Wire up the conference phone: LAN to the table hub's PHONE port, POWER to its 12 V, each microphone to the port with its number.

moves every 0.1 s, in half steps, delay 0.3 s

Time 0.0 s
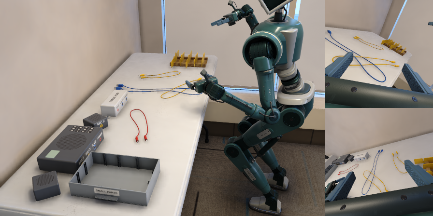C528 R575619741407528478485524596110e667658785 L540666643468507594593486533110e623698595

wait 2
L496500503498500502500
L494500509495500507500
L488498514494500511500
L485496519493502516500
L480496524488502521500e472502493
L477494531484502525500e470500491
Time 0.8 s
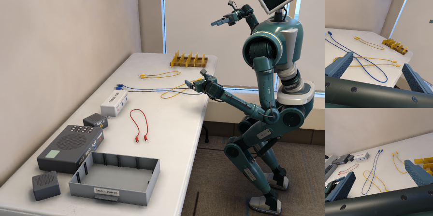C528 R575619741407528478485524596110e667658785 L539666644468508594594490533110e622698595

L474492535483502530500e464500494
L471490540482502534500e460500495
L470486544479500540500e455500496
L468484549476502547500e450498495
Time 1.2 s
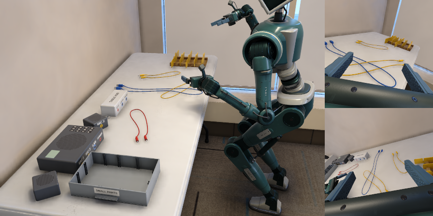C528 R575618741407528478485524596110e667658785 L533665652467512594594513531110e614698594

L469480551473502552500e444494494
L469476553470502558500e442492494
L469472554467502565500e438488493
L472468556466502569500e436484494
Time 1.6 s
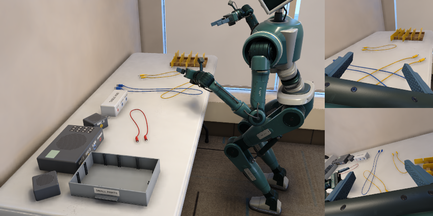C528 R575619741407528478485524596110e667658785 L527662661465516592586544525110e606698593

L474462558463504576500e431480492
L478458557462504582500e431474490
L484456556461504587500e433470488
L490454555458502593500e433464488
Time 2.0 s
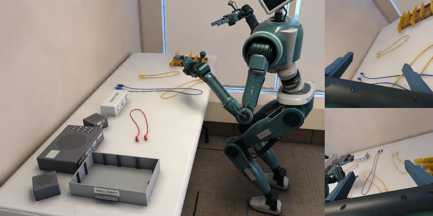C528 R575619741407528478485524596110e667658785 L521656673457518589552585507110e592696592

L496450554457504599500e434458486
L504448552454504604500e434452484
L511452549455504608500e438448483
L521458545453506610500e443446480
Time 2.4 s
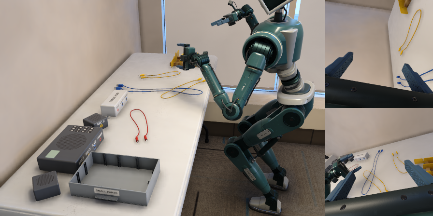C528 R575619741407528478485524596110e667658785 L518646686449512585486596477110e577689590

L528464542452506615500e447440475
L537472536452506617500e452434472
L542482531455506618500e458432471
L550484527459510617500e464430472
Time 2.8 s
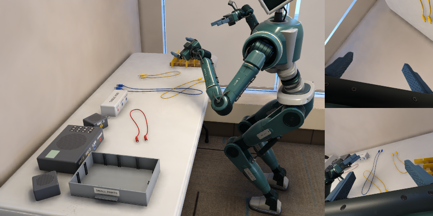C528 R575619741407528478485524596110e667658785 L521636696448498585422542453110e563678587

L560480526469518609500e467428476
L573472521483528593500e472430479
L587476518490540575500e475436486
L601490516487552559500e478442492
